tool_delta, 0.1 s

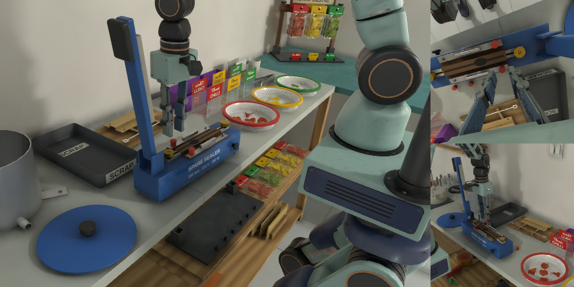R -74 391 781, 0 100 0, -61 0 -80, 28. Base. Camera 1307, 3 49 87, 100 -7 0

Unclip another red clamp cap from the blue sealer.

R500499505 B500500500
